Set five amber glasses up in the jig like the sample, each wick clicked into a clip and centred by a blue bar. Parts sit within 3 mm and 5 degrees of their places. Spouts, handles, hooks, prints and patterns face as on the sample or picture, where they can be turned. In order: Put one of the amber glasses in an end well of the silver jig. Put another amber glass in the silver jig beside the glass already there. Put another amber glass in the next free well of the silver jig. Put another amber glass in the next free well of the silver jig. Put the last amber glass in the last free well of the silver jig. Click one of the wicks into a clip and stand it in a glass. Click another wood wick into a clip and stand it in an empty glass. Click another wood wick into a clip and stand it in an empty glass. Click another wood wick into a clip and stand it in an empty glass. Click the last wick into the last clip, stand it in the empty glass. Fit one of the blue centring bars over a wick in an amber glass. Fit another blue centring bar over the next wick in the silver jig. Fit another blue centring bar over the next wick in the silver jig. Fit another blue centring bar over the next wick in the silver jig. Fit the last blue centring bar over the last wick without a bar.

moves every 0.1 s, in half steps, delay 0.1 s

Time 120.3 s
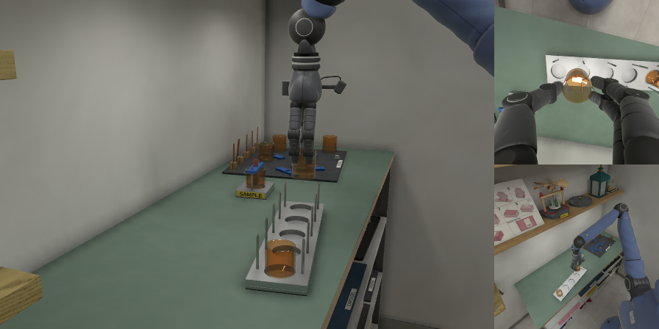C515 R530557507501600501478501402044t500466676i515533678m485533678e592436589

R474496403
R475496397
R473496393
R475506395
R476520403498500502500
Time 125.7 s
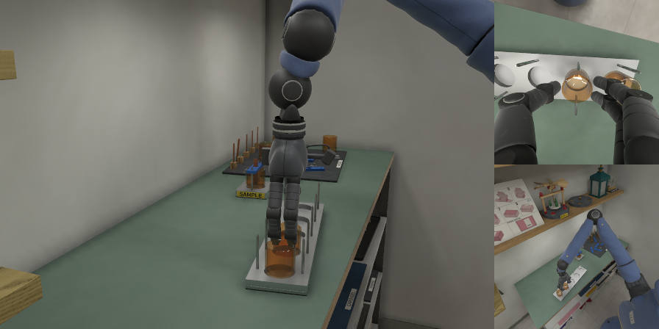C515 R518584464500600500478500402056t500460677i515539678m485538678e554438549

R502472500
R504448500
R503428506t500496500i500504500m500504500
R502426534t500495500i500505500m500505500
R501440566
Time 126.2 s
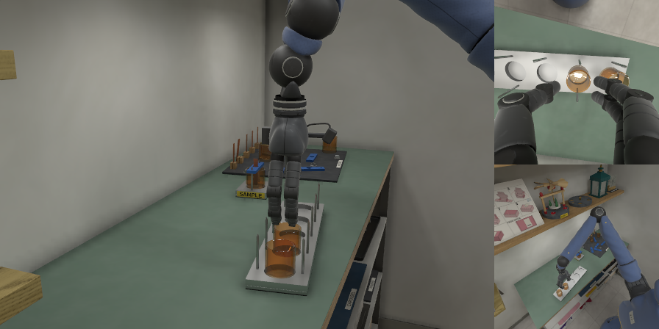C515 R518573466500600500478500402060t500458677i515541678m485540678e559434552

R502464595
R501486607
R500496613
R500498611
R502498611
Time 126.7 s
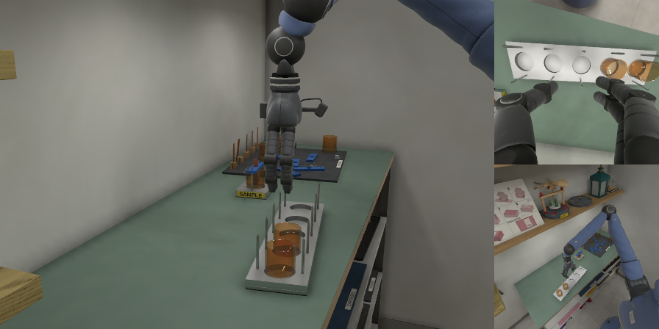C515 R518567492500600499478499402065t500455677i515543678m485543678e574437575

R502498611
R500496611
R500496611e562496541
R500498613e565480529
R502494613e563492533
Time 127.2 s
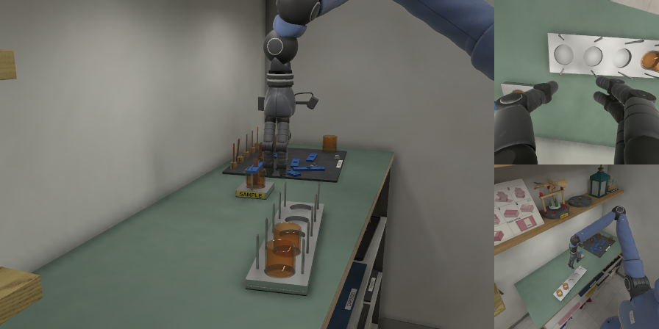C515 R517567523500600499478499402065t500455677i515543678m485543678e590445595

R502496613e558508538
R500498615e555504530
R500498613e550498521
R500496613e546494517
R500494613e541492514
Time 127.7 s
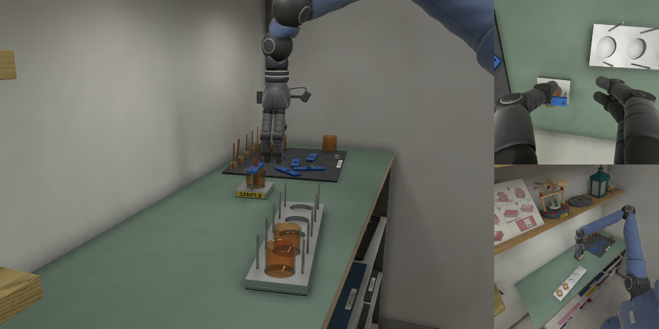C515 R517567553500600499478499402065t500455677i515543678m485543678e607444604

R502496613e537492510
R502498611e531494507
R500496613502500500500e526494505
R500494613
R500496611
